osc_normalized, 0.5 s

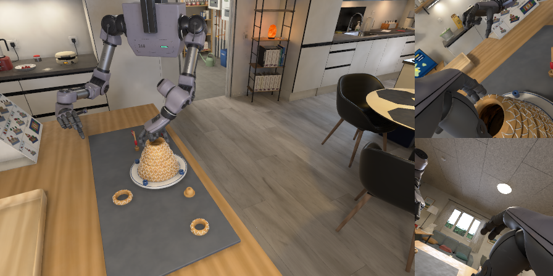R 569 -186 1064, 55 64 -53, 46 29 84, 73, tips 16 5 126, 25 93 126, 5 93 125, -11 40 63, -27 38 57. L 539 124 1023, -2 -4 -100, -40 92 -3, 87, tips 15 6 125, 25 -99 126, 5 -94 126, -12 -42 57, -28 -40 52. Base. Camera 1376 458 1583, -84 -11 -53, -14 99 1

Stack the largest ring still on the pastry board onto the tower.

[0.171, -0.026, -0.196, -0.369, 0.357, -0.098, -0.76, -0.005, -0.072, -0.006, -0.001, 0.034, -0.006, 0.000, 0.035, 0.002, 0.000, 0.000, 0.024, 0.000, 0.000, 0.016, -0.037, 0.129, 0.203, 0.001, -0.001, 0.055, -0.93, -0.001, 0.008, -0.002, 0.000, 0.001, -0.007, 0.000, -0.026, 0.001, 0.003, 0.005, 0.034, 0.002, 0.002, 0.025, 0.000, 0.000, 0.000]
